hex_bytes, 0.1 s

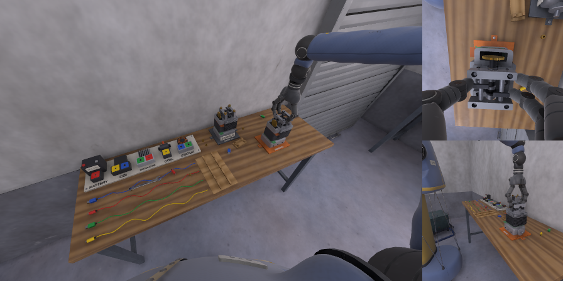R 408 576 715, 2 100 0, -40 1 92, 67, tips 0 -45 176, 15 48 178, -15 40 178. Base. Head -4 47. Camera 799, 0 74 67, 100 0 0

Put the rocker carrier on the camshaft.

8067FE832800800800A86800800800800800800800800800800800800800800
